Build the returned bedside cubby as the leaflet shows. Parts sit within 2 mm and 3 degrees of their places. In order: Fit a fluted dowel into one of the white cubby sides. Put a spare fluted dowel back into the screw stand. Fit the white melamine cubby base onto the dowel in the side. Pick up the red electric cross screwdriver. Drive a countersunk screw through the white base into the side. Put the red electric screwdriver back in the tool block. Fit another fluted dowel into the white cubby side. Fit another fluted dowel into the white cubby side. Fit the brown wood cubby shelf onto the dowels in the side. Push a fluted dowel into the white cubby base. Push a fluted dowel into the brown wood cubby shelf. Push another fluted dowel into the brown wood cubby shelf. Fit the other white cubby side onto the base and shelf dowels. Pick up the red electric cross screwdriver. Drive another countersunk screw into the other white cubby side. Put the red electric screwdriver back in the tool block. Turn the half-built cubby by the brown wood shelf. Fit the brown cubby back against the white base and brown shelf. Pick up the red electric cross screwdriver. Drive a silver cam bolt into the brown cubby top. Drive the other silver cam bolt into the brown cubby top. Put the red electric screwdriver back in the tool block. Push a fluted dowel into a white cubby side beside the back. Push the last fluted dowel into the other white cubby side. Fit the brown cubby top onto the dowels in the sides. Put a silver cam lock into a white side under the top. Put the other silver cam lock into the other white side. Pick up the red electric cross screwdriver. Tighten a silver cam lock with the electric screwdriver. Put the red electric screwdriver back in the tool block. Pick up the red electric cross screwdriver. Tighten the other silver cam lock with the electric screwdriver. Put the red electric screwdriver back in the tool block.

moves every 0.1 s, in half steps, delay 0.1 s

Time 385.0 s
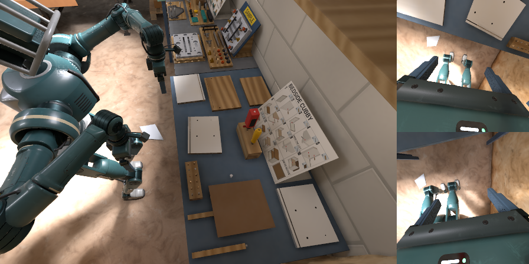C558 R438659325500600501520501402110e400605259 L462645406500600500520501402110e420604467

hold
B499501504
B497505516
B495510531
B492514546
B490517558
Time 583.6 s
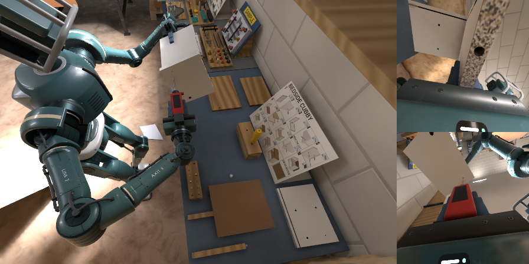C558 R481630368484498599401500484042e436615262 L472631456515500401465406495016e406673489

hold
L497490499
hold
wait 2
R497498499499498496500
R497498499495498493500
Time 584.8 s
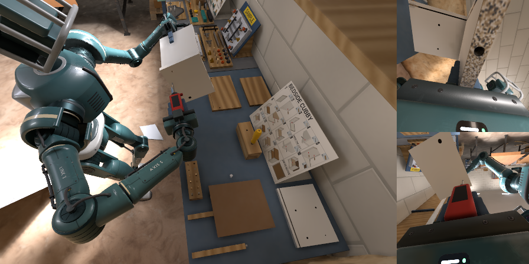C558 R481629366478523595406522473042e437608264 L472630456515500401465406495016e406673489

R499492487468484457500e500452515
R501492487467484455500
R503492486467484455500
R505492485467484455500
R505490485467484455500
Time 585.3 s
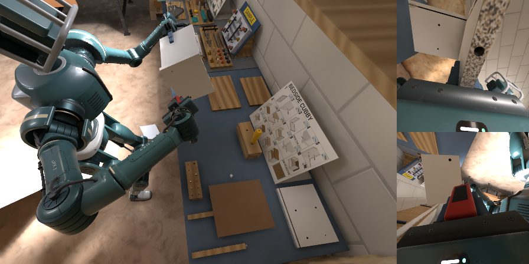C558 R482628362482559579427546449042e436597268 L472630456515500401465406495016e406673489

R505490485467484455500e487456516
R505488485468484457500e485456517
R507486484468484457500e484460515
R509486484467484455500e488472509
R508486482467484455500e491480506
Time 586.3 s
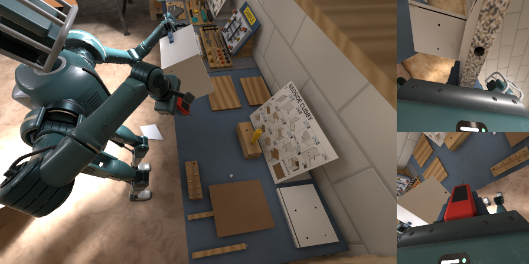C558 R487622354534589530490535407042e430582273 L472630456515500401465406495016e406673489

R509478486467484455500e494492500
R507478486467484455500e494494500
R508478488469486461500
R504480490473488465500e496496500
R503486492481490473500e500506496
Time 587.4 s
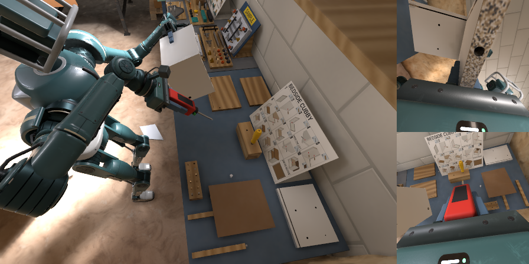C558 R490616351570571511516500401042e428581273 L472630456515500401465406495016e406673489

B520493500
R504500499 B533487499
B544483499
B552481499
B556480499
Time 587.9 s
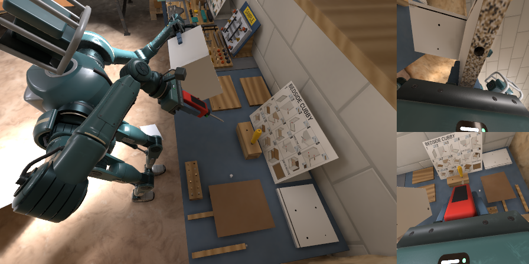C558 R506616347570571511516500401042e447581269 L488630452515500401465406495016e425673485

B555480498
B550482499
B542485499
B531489499
B517494500
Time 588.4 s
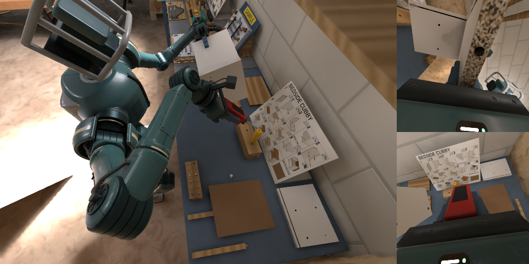C558 R535616341570571511515500401042e473581263 L517630446514500401465406495016e452673480

hold
hold
hold
hold
hold
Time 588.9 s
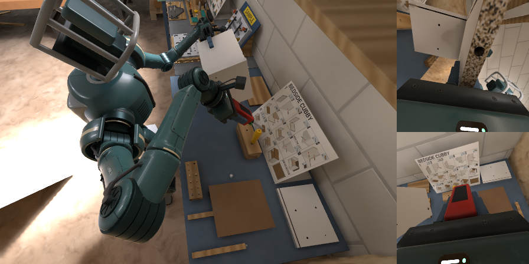C558 R537616340570571511515500401042e474581263 L519630446514500401465406495016e453673480

hold
hold
hold
hold
L495496493494500496500
L490498485497498499500
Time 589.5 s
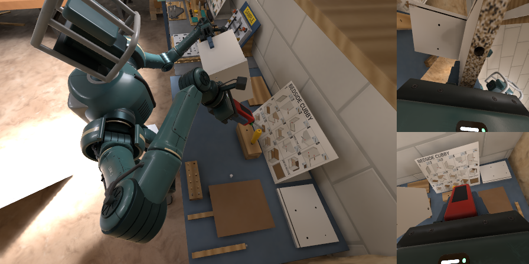C558 R537616340570571511515500401042e475581263 L519630445514500401465407495016e453673480

L481498464504498500500
L472500445512498502500
L462502425517496506500
L454502411523496508500
L450502406525496509500
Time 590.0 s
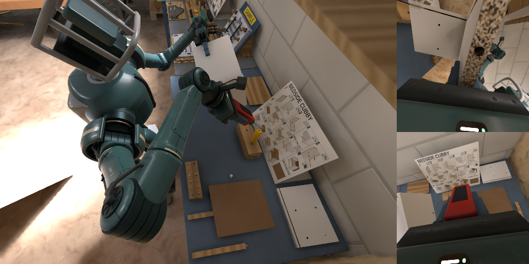C558 R537616340570571511515500401042e475581263 L510633426518525405474408471016e448673482

L450502406524496507500
L450502406526494507500
L447502405527494509500
L450500406527496509500
L452500407526496507500e587442476
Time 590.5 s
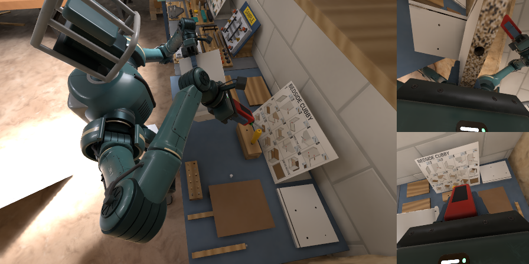C558 R537616340570571511515500401042e475581263 L498635403519554418486419443016e456662486

L458500416526494507500e600438458
Re502494499 L466500425527494509500e600430443
L482498443527494509500e586424436
Re503496497 L492498458529494508500e574426436
L501502470532492509500e564420440
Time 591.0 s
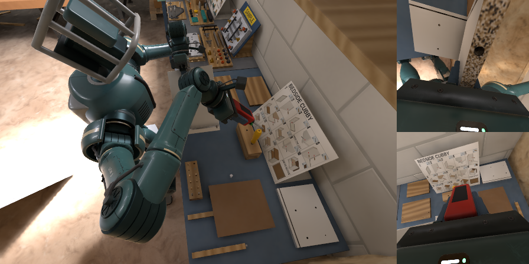C558 R537616340570571511515500401042e474582263 L490636384513582445500444417016e482644473

Re500492500 L507496474531492507500e546404454
L506500478533492508500e535392458
L507496480533494508500e525388455
Re502502499 L505502481534494510500e521396449
L505500481533492508500e511400442
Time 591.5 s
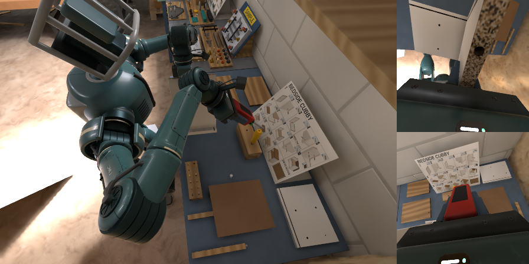C558 R537616340570571511515500401042e475580263 L492638378505597478511477403016e491617461

L504510483531492507500e506420439
L505520485526496505500e504442445
L503552492517498504500e505484459
L503572497510498503500e509516475
L501588502e510536483
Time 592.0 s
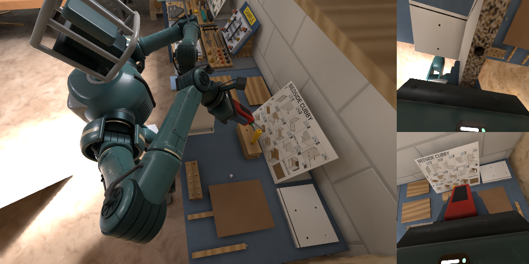C558 R537616340570571511515500401042e475581263 L493650375500600494515494401016e493609452

Re498502501 L499590503e510542487
L497580503
L499564503
L499542503504500499500
L498526501
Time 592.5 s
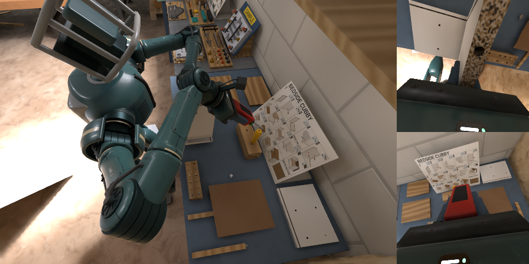C558 R537616340570571511515500401042e475581263 L493671375500600494515494401016e494621454

L498512501
hold
L499496503506500500500
L500494500509500501500
L500494500509500501500
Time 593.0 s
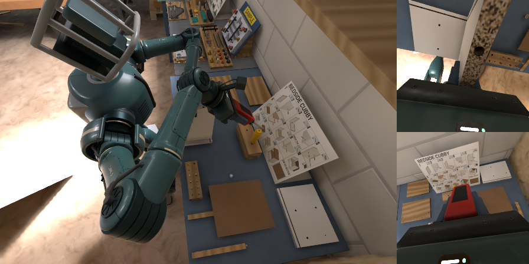C558 R537616340570571511515500401042e475581263 L493673375499600497515497401016e494621452

hold
L499494503504500499500
hold
hold
L500494500504500499500
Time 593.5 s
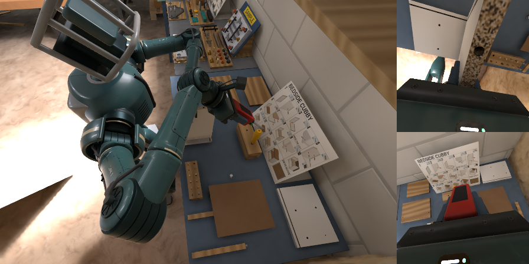C558 R537616340570571511515500401042e475581263 L493673375499600499515499401016e494621451

L500498500
L500500500
L498506501504500499500
L498512501506500498500
L498514501
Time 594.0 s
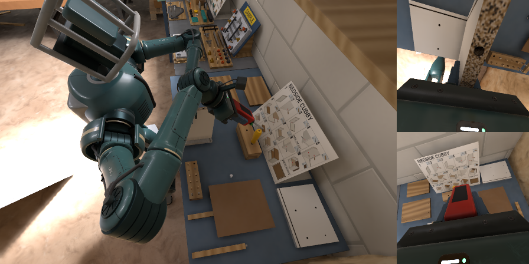C558 R537616340570571511515500401042e475581263 L492676375500600500515500401016e495622451

L501512502
L501510502504500500500
L499512503
hold
hold
hold
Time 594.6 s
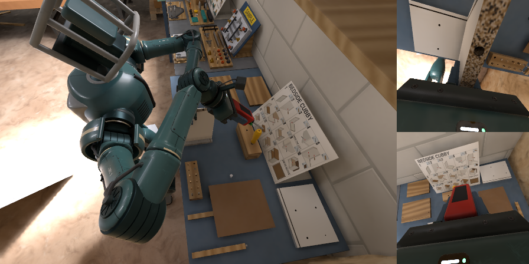C558 R537616340570571511515500401042e475581263 L493676375501600500515500401016e495622450

L499518503501500502524
hold
hold
hold
hold
hold
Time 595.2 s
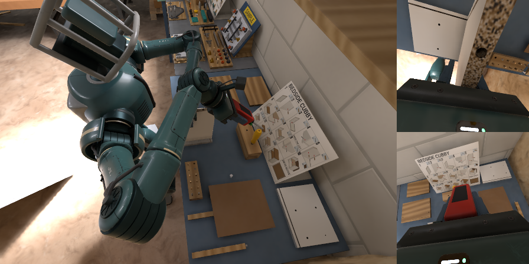C558 R537616340570571511515500401042e475581263 L492677375500600500515500401040e495623450

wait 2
L501506502
L501490502
L500466500
L499436498
L499418498
L500414500
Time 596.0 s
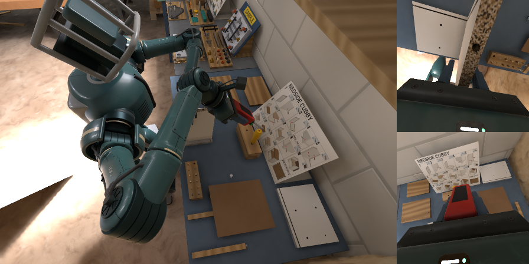C558 R537616340570571511515500401042e475581263 L493665375500600501515501401040e495617450

L500420500
L500444500
L497468499
hold
L500498500
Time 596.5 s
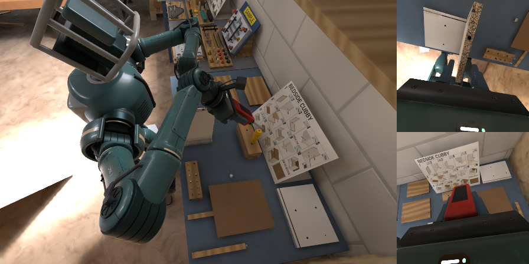C558 R537616340570571511515500401042e475581263 L492652375500600501515501401040e494610449

hold
hold
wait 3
L500502500
hold
L500502500
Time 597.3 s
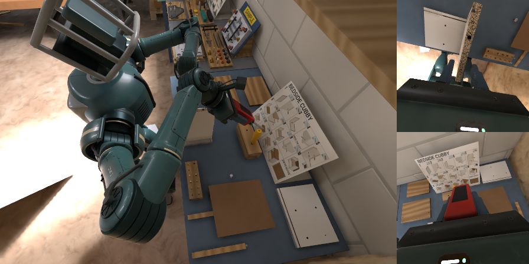C558 R537616340570571511515500401042e475581263 L493653375500600501515501401040e494610449

hold
hold
L498494501
L498486501
L500472500e496478500
L500462500e491462499
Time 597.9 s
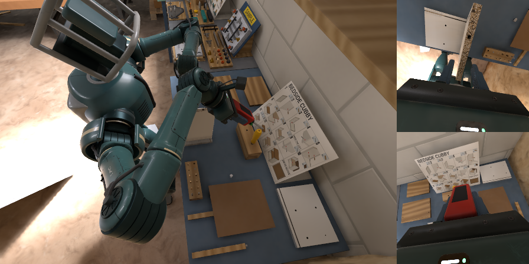C558 R537616340570571511515500401042e475581263 L493649375500600501515501401040e493608449

L500462500e487456501
L500472500e489466500
L500486500
hold
hold
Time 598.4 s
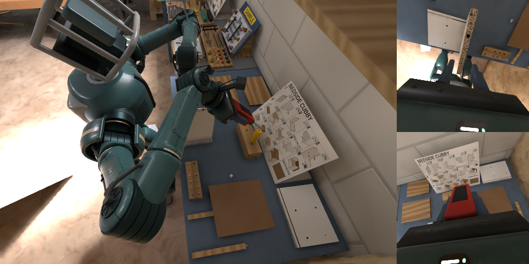C558 R537616340570571511515500401042e475581263 L493644375500600501515501401040e491601449

hold
B500504500
B500511500
B500519501
B499526501
B499530501
B500532501
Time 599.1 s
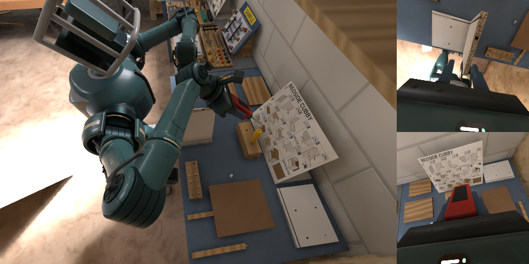C558 R535616349570571511515500401042e473581274 L491644384500600501515501401040e489601460

B500531501
B500529500
B500525500
B500519501
B500511501
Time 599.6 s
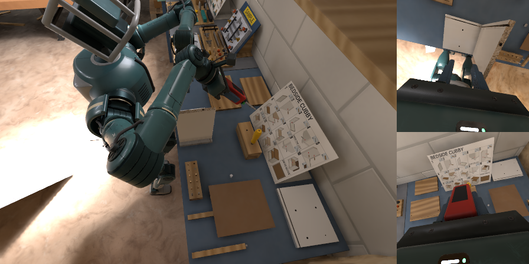C558 R533616366570571511516500401042e471581288 L489644401500600501515501401040e487601474

hold
hold
hold
hold
hold
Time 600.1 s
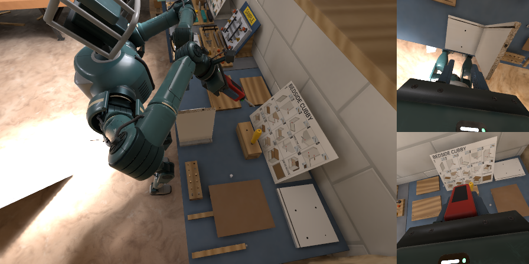C558 R533616366570571511516500401042e471581289 L489644401500600501516501401040e487601475

hold
R500498500503502501500
R500498500507508501500
R501498502513514499500
R501496502520520501500
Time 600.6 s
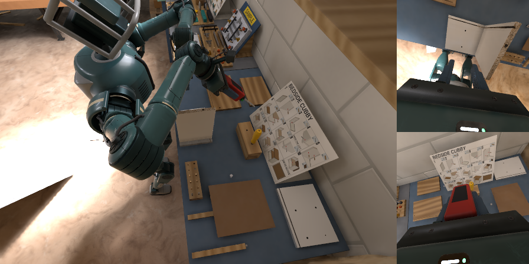C558 R533616367570570511510505401042e471581289 L489644401500600501516501401040e487601475

R501496504525526503500
R502496506529532503500
R505496507536536503500
R505496507538540504500
R505498507540542503500e502490510
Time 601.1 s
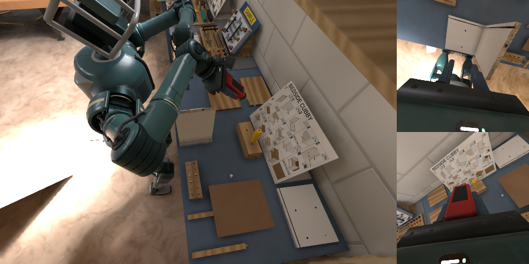C558 R534615368570570510483531406042e473580291 L489644401500600501516501401040e487601475

R503498507540542503500e500488511
R503496507540542503500
R505496507540542503500
R506496509540542503500
R506496509540542503500
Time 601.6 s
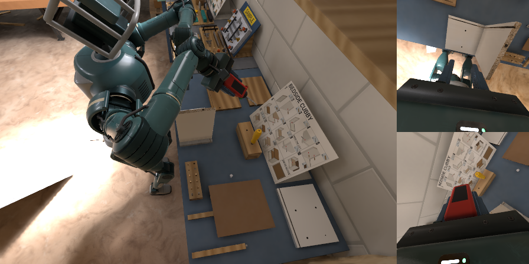C558 R536615370570570508446561442042e474578294 L489644401500600501516501401040e487601475

R505498507540540503500
R505498507542540503500e501494508
R505498507542542503500
R503498507540542503500
R503498507540542503500
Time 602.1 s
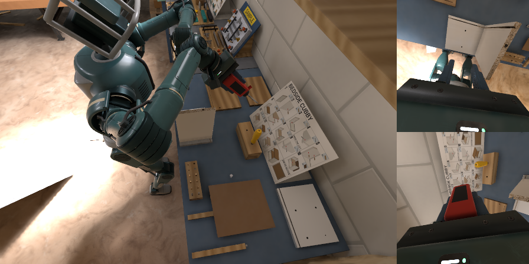C558 R537615372570571508430571493042e475577296 L489644401500600501516501401040e487601475

R505498507540540503500
R505498507540540503500
R503498507542542503500e502494510
R503498507542542503500e500492511
R505498507540542503500
